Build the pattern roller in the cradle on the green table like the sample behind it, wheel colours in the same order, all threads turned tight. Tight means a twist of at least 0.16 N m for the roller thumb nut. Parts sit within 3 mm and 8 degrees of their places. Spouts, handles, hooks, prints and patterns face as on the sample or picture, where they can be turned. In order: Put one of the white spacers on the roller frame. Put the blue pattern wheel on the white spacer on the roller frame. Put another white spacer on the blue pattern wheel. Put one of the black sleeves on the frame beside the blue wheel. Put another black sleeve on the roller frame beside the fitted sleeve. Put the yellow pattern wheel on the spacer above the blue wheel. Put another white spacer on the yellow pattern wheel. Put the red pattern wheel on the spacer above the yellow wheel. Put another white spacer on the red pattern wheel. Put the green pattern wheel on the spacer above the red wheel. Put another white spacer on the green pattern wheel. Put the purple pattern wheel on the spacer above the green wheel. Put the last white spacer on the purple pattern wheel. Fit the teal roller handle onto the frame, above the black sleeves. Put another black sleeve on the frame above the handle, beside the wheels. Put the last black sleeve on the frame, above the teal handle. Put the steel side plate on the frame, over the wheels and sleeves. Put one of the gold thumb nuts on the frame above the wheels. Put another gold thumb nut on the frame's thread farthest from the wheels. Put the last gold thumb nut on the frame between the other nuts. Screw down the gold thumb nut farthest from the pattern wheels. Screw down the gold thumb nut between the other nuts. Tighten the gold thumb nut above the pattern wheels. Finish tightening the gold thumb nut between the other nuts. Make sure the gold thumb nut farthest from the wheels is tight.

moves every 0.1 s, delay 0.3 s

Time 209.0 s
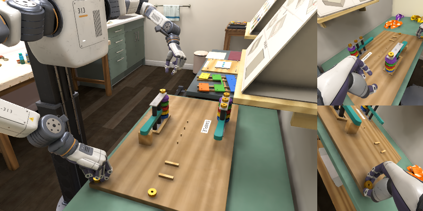C528 R451631385500600501599500515017t515530625i524562625m506563626r490540559l479540554e378525346 L514591516466590474438500578015t515474625i515432625m506457574r490459566l479461560e472522612

R509476514500494500500
R516478524501490500500r500501499l500500499
R521481533500486500500i499496499r500501499
R525482539500483500500
R527482541500483500500r500501499
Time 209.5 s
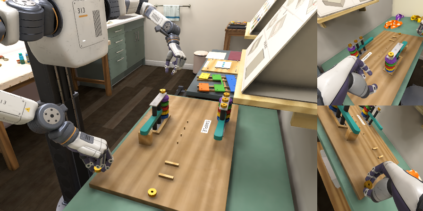C528 R453621387500600500598500519017t516530624i524562625m507563626r490542558l478542552e373523348 L514590516467590474438500578015t515474625i515432625m506457574r490459566l479461560e472522612

R527481542500482500500
R527481543500482500500
R527481542500482500500
R528481542501482500500
R528481542501482500500
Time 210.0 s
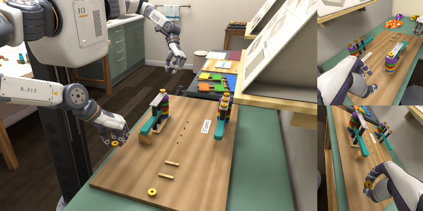C528 R465611406500600500589500546017t516530624i524562625m507563626r490543556l478541551e390527343 L514591516467591474438500578015t515474625i515432625m506457574r490459566l479461560e472522612

R527481542500482500500
R527481542500482500500
R527481542500483500500
R527481542501483500500
R525483540501483500500
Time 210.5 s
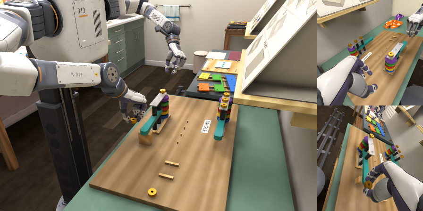C528 R478602428500600500570500571017t516530624i524562625m507563626r490543556l478541551e420527344 L514591516466591474438500578015t515474625i515432625m506457574r490459566l479461560e472522612

R523488536500484499500
R519494531500487499500
R514501522500491500500
R510505515501494500500
R505505507
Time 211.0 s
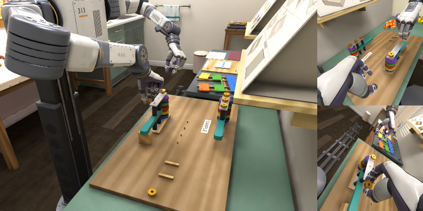C528 R490594447500600500548500588017t516530624i524562625m507563626r490543556l478541551e449522355 L514591516466591474438500578015t515474625i515432625m506457574r490459566l479461560e472522612

hold
R500500500500500500500
hold
hold
R499503499
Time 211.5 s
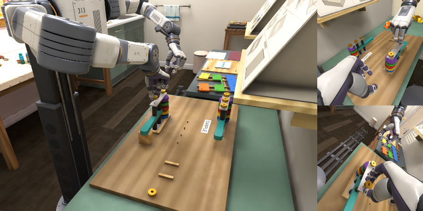C528 R496595456500600500537500593017t516530624i524562625m507563626r490543556l478541551e457523361 L514591516466590474438500578015t515474625i515432625m506457574r490459566l479461560e472522612

R499506499
R499507499
R500506499e502499502
R500506500e501499500
R500505500
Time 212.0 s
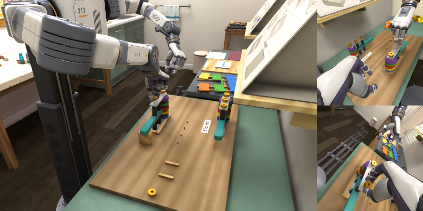C528 R495596455500600500537500593017t516530624i524562625m507563626r490543556l478541551e457523361 L514591516466590474438500578015t515474625i515432625m506457574r490459566l479461560e472522612

hold
R500501500
hold
hold
R499501500499514500500e494515497
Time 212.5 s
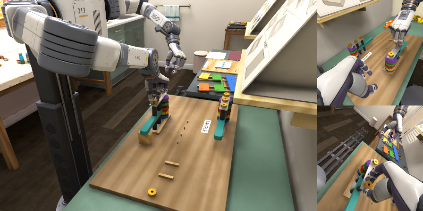C528 R495598455500600500537500593017t516530624i524562625m507563626r490543556l478541551e457524361 L514591516466590474438500578015t515474625i515432625m506457574r490459566l479461560e472522612

R499501500499529500500
R499501500500540500500
R500501500500547500500
R501501500500553500500
R501501500500556500500e515542527
R500501500500558500500i500497499m499493497l500501499
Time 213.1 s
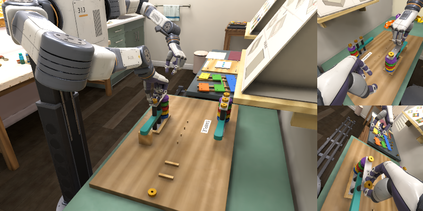C528 R495598455500600499559501581017t515530624i524562625m507563626r490543556l478541551e454532360 L514591516466590474438500578015t515474625i515432625m506457574r490459566l479461560e473522612

R500501500499560500500e528538548
R500501500499559500500
R500500501499551500500e529515547
R500501501499544500500e539476537
R500500500499538500500e544446531
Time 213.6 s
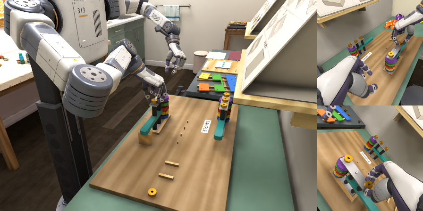C528 R496599455499600501600501491017t516530624i524562625m506563625r490543556l478542551e461553374 L514590516467590474438500578015t515474625i515432625m506457574r490459566l479461560e472522612

R500500500499527501500e531455523
R500500500499513501500
hold
hold
hold
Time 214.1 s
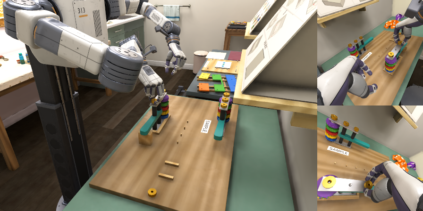C528 R496599455501600501571500430017t515530624i524561625m506563625r490543556l478542551e477544392 L514591516466591474438500578015t515474625i515432625m506457574r490459566l479461560e472522612

Rt500506499i500498500m500496499
Rt500501500i500499500m500499500
Rt500498500i500501500m500501500
Rt500497500i500504500m500504500
Rt500494500i500507500m500507500r500499501l500499501
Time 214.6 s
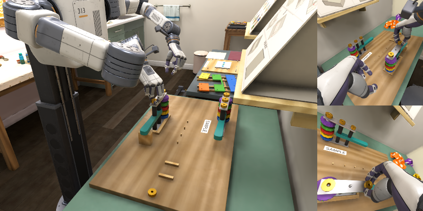C528 R496599455500600500567500425017t516530624i524562625m506563625r490543556l478542551e478543393 L514591516466590474438500578015t515474625i515432625m506457574r490459566l479461560e472522612

Rt500493500i500508500m500508500r500498503l501498503
Rt500496500m500505500r500499503l501497504
Ri499503500r500498506l501498506
Rr500499505
Rr500500504
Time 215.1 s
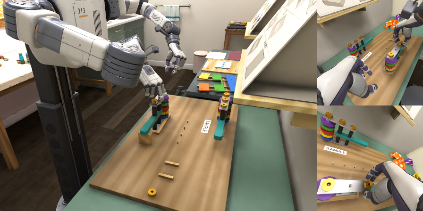C528 R496599456500600500567500425032t515523625i524569625m506571626r490542558l478541552e478543393 L514591516466590474438500578015t515474625i515432625m506457574r490459566l479461560e472522612

R500497499r500500502l500500502
R500489498r500500502e502489499
R500481495500499500500l500500502e504476496
R500477489500497500500r500500502e503462489
R500479481500494500500e497458480
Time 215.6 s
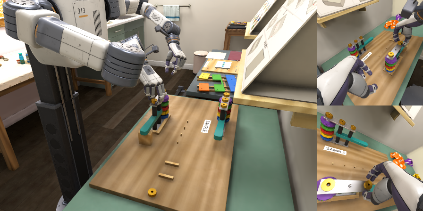C528 R496598455500600500567500425034t515522625i523571625m506572626r490541564l478539558e478543392 L514591516466590474438500578015t515474625i515432625m506457574r490459566l479461560e472522612

R500488472500492500500e488466471
R499499465500490500500
R499511458500488500500
R499519452500486500500
R499523449500486500500e453494450
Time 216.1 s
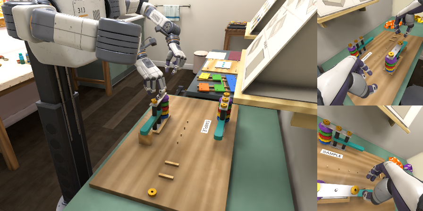C528 R496589447500600500573500432034t515522625i523571625m506572626r490541566l478539560e477526385 L514591516466590474438500578015t515474625i515432625m506457574r490459566l479461560e472522612

R498524448500485500500e448493454
R498524449500485500500e445495459
R499524449500485500500e443496464
R499524449500486500500e442499469
R499524449500486499500e439507474
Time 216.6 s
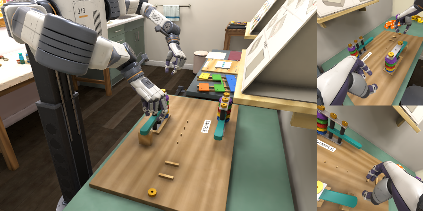C528 R496598425500600500586500449034t515522625i523571625m506572626r490541566l478539560e457523361 L514591516466590474438500578015t515474625i515432625m506457574r490459566l479461560e472522612

R499525448500485499500e439510479
R499524448500485500500e445508485
R499524448500485500500e454507491
R499524450500485499500
R500522454500486499500e475502497
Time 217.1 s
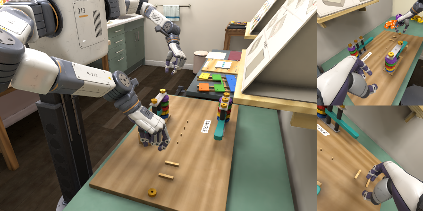C528 R495612396500600500597500476034t515522625i523571625m506572626r490541566l478539560e427524345 L514590516467590474438500578015t515474625i515432625m506457574r490459566l479461560e472522612

R500519461500488500500e487502499
R500514472500492500500
R500510482500495500500
R500504492
hold
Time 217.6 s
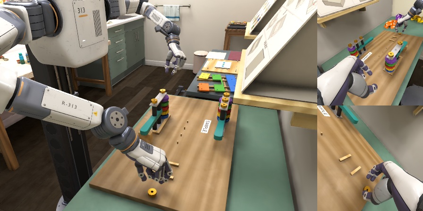C528 R495622375500600500600500497034t515522625i523571625m506572626r490541566l478539560e411526343 L514591516467590474438500578015t515474625i515432625m506457574r490459566l479461560e472522612

hold
R500505500
R500510500
R500513501
R500513501
R500511500
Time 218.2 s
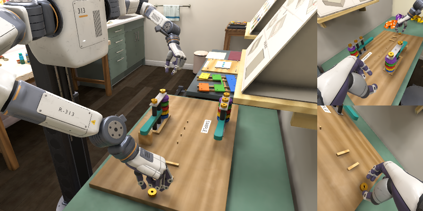C528 R495625370500600500600500502034t515522625i523571625m506572626r490541566l478539560e411526343 L514591516467590474438500578015t515474625i515432625m506457574r490459566l479461560e472522612

R500507500
R501503500
hold
hold
hold
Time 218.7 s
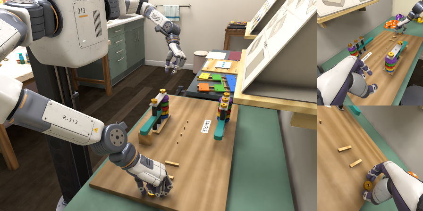C528 R495631370499600500600501502034t515522625i523571625m506572626r490541566l478539560e413529343 L514591516466590474438500578015t515474625i515432625m506457574r490459566l479461560e472522612

Rt500506500i500496500m500495500
hold
Ri500495500m500494500
Rt500506500i500495500m500494500
Ri500495500m500495500
Rt500506500i500495500m500494500
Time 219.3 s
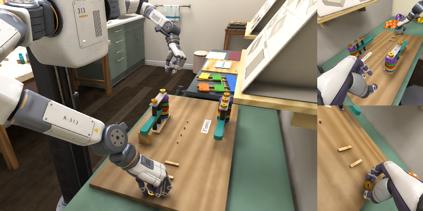C528 R495631370500600500600500502027t515526625i523568625m506567626r490541566l478539560e413530343 L514591516467590474438500578015t515474625i515432625m506457574r490459566l479461560e472522612

Rt500502499i500495500m500494499
Rt500506498i500499499m500498499
R500501500t500511497i500498499m500498498r500500498l501500498
Rt501514497m500498498r500500497
Rt501512497i499497499l501501497
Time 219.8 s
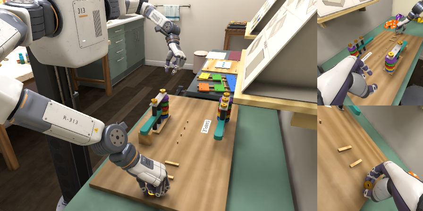C528 R495631370499600500600501502019t515527625i524562626m506561626r490541566l478539560e413530343 L514591516467590474438500578015t515474625i515432625m506457574r490459566l479461560e472522612

Ri499496499m500496499r500500497
Rt500509497m500495498r500500497l501500497
Rt500509498l500500498
Rr500500497l500500498
R500500500t500507499l500500498
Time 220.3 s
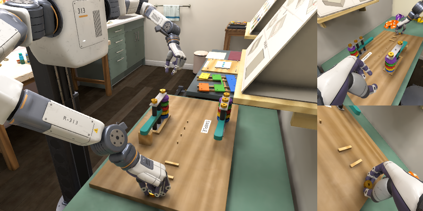C528 R495631370499600500600501502018t516530624i524564625m506563626r490541562l479540557e413530343 L514591516467590474438500578015t515474625i515432625m506457574r490459566l479461560e472522612

R500497500t500506499i500496499m500496499r500500497l500501498
R500493500r499501498
R500486501t501507498
R500481503500499499500i499497499
R500477509500496500500
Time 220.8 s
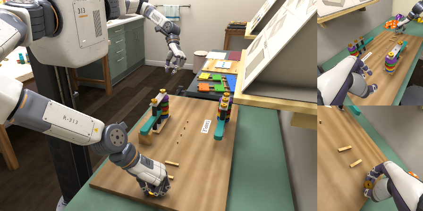C528 R495631370499600500600501502018t515529625i524563625m507562625r491541559l479540553e413529343 L514591516466590474438500578015t515474625i515432625m506457574r490459566l479461560e472522612

R501476518500494500500e495491499
R503477530500490500500e501495500
R503480540500486500500e508493500
R504480547500483500500
R503480550500482500500
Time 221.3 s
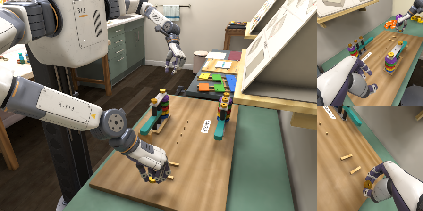C528 R495620375500600500600500508018t516529625i524563625m507562626r490541558l478541553e410525342 L514590516466590474438500578015t515474625i515432625m506457574r490459566l479461560e472522612

R503481551500483501500e520496502
R503481551501483500500
R503481551501482500500
R503480550500482500500
R503481550500483500500
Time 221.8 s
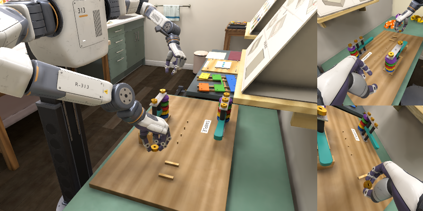C528 R497610399500600499593500536018t516529625i524563625m507562626r490541558l478541553e418522343 L514591516466590474438500578015t515474625i515432625m506457574r490459566l479461560e473522612

R503481551500483500500
R503481550501483500500e541482517
R503480551501482500500e543479521
R504480551500482500500
R503483551500482500500
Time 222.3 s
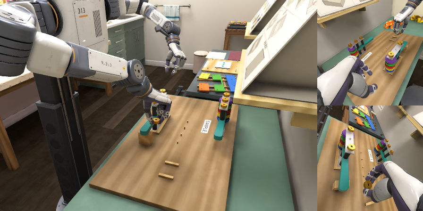C528 R498600425500600499578500563018t516529625i524563625m507562626r490541558l478541553e434518347 L514591516466590474438500578015t515474625i515432625m506457574r490459566l479461560e472522612

R503487552500482500500
R503493552501482500500
R503498548501484500500
R503503542500486500500e532496532
R502506530500490500500e524499527
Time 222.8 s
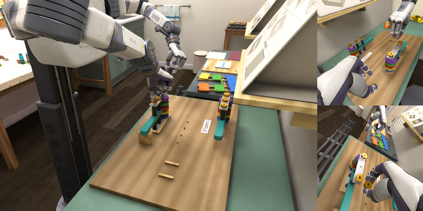C528 R499592451500600500554500584018t516529625i524563625m507562626r490541558l478541553e455508360 L514591516466590474438500578015t515474625i515432625m506457574r490459566l479461560e472522612

R501508519500493500500
R500506508
hold
hold
hold
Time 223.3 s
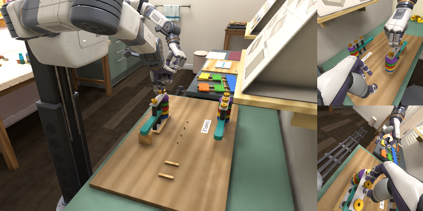C528 R500594467500600499537501593018t516529625i524563625m507562626r490541558l478541553e470507375 L514591516466590474438500578015t515474625i515432625m506457574r490459566l479461560e472522612

hold
R501503500
R501506499
R500507498
R500506499
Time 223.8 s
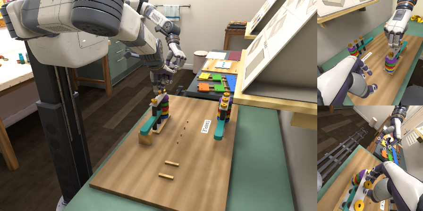C528 R500595467500600500537500593018t516529625i524563625m507562626r490541558l478541553e470507376 L514591516467590474438500578015t515474625i515432625m506457574r490459566l479461560e472522612

R500505499
R500505500
R500504500
hold
hold
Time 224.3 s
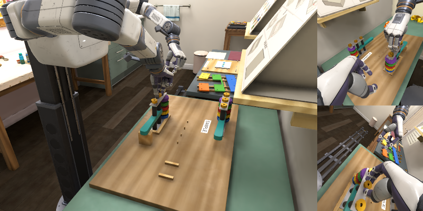C528 R500598467500600500537500593018t516529625i524563625m507562626r490541558l478541553e471510376 L514591516466590474438500578015t515474625i515432625m506457574r490459566l479461560e472522612

R499501500500512501500e493525488
R499501500500525501500e487548482 Le501499500
R499501499500533500500
R500501499500539499500t502509498m499496498r500501500
R500501500500549499500i499495499m499495498l500500499
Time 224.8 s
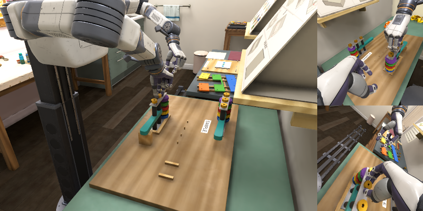C528 R500599467499600500546501589018t515529625i524563625m507562625r490541558l478541553e470513374 L514591516466590474438500578015t515474625i515432625m506457574r490459566l479461560e472522612

R500500501500557500500r500501499l500501499e511542524
R500500501500559500500r500501498
R500500501499559500500l500501499e522534547
R500500501499559500500
R499500501499558500500e520523554
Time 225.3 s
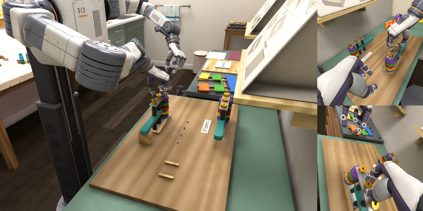C528 R500598467499600501596501529018t516530624i523563625m506562625r490542557l478541552e468537375 L514590516467591474438500578015t515474625i515432625m506457574r490459566l479461560e473522612

R499501502499557500500e525496552
R500500502499547500500e527471543
R500499501498527500500e518473525
R500500500499510500500
hold
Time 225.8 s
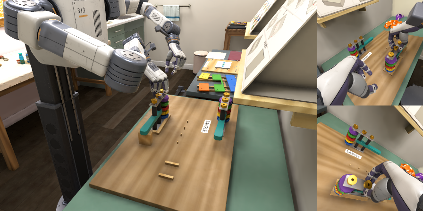C528 R500598467500600501577501436017t515530625i523563625m506562625r490543556l478542551e478549398 L514590516467591474438500578015t515474625i515432625m506457574r490459566l479461560e473522612

hold
R500500501
R500500501
hold
R500500502
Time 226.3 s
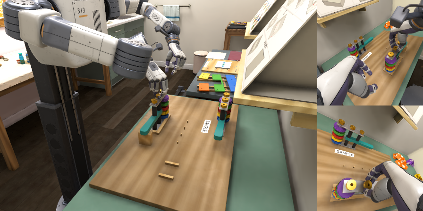C528 R500598467500600500566500425018t516530625i523563625m506562625r490543556l478542551e482542404 L514590516467591474438500578015t515474625i515432625m506457574r490459566l479461560e472522612

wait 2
Rt501507498m500496498 Lt500504500i499497500
Rt501503499i500498499m500498499 Lt500516500i499485500
Rt500499500i500501500m500501500 Lt500522500i500478500
Rt500497500i500503500m500503500 Li500482500
Rt500495500i500505500m500505500
Rt500491500i500509500m500510500r500499502l501498502
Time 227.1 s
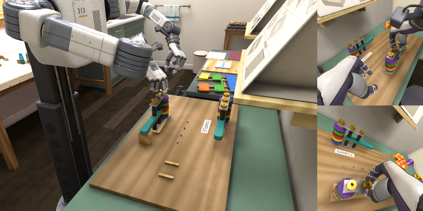C528 R500598467500600500566500425018t515529624i523563625m506562625r490543556l478542551e483542405 L514591516466590474438500578021t515478625i515428625m506457574r490459566l479461560e472522612

Rt500494500i500507500m500510500r500498506l500499503
Ri500504500m500505500r500499505l501498505
Rr500499503
Rr500500502l500500502
Rr500500502l500500502
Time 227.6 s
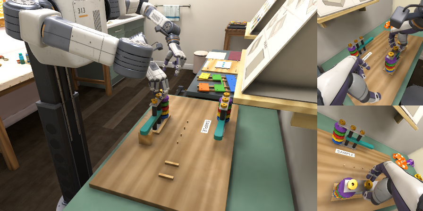C528 R500598468500600500566500425035t515522624i523572625m506572625r490541558l478541553e483542405 L514591516466590474438500578048t515497625i515410626m506457574r490459566l479461560e472522612

R500493500r500500502e502493500 L500497498499499501500
R499483499500499500500r500500502e504483499 L500494494497498504500
R499477497500496500500r500500502l500500502e505472495 L500497490494497507500
R498476494500493500500r500500502e504465491 L500504487492496509500
R497483491500490500500e501465486 L499511484491495511500
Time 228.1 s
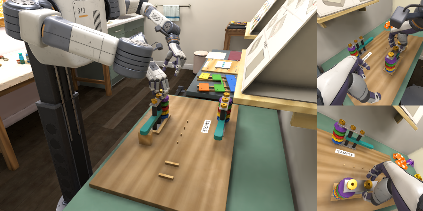C528 R500598468500600500566500425037t515521624i523573625m506573625r490541563l478540557e483541405 L514590516466590474438500578049t515497625i515410626m506457574r490459566l479461560e472522612

R496493488500487500500r500499501l501499501e498467483 L499515482489494512500
R495501485500483501500e494474478 L498518481488494513500e513500494
R495504483500481501500e491482473 L499519481488493513500e523507488
R495503486500484500500 L499516484490494511500
R497503490500489500500 L500511488492496507500
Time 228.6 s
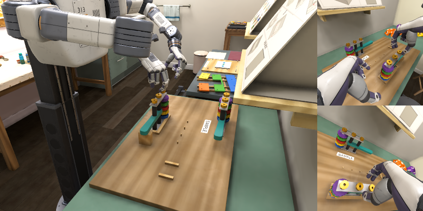C528 R499589465501600500574500433037t515521624i523573625m506573625r490541565l478540559e484526400 L514591509456581461433500574049t515497625i515410626m506457574r490459566l479461560e480521609

R497503493500492500500 L499509490494497505500
R498502495500493500500e493503488 L499508491494497505500e503515496
R498503495500493500500e493505488 L499508492494497505500e499520498
R498504496500495500500e495504490 L499508492494497505500e495525499
R499504496500497500500 L499508491494497505500e494525499
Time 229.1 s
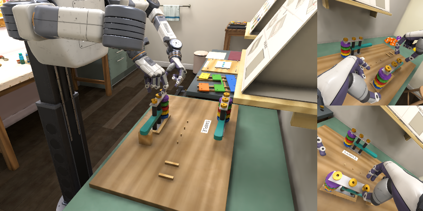C528 R497590458500600500589500454037t515521624i523573625m506573625r490540566l479539560e480520390 L513598500448564443426500568049t515497625i515410625m506457574r490459566l479461560e488525605

R499504497500497500500 L499508492494497505500e493525499
R499503498500497500500 L499508493494497505500e493524498
R499503498500497500500 L499510491494497506500e492527497
L498512487492496507500e489535494
L498514487491496507500e487537493
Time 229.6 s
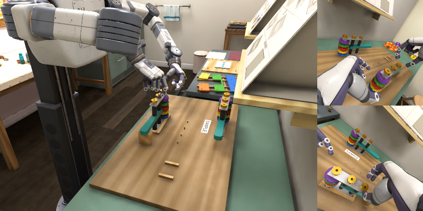C528 R496592456500600500593500462037t515521624i523573625m506573625r490540566l479539560e478522385 L512602496446553435423500564049t515497625i515410625m506457574r490459566l479461560e487537604

L498513490492496505500e488531493
L500510494495497503500e492520495
Le496510497
L500501499
hold
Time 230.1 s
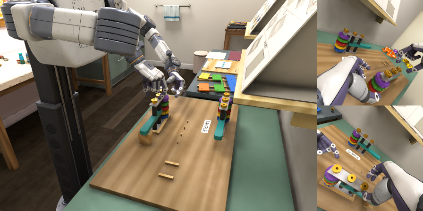C528 R496593455500600500594500466037t515521624i523573625m506573625r490540566l479539560e477522384 L512608490445537425419500559049t515497625i515410625m506457574r490459566l479461560e482552601

hold
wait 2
R501500500
R501500499
hold
hold
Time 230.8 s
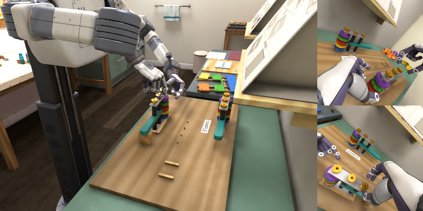C528 R496593455500600500594500466037t515521624i523573625m506573625r490540566l479539560e477522384 L512609489446535423418500558049t515497625i515410625m506457574r490459566l479461560e481555600

hold
L496503495t500499500i500501500
L492506490t500494500i500506500m500500499r500500499l500500499e496512496
L489507485t500499500i500502500m499500500r500501500e493518494
L489507484t500493500i500507500m500500499r500500499e493519493
L490507485t500501500i500499500m500500501r500500501l500500501e495516493
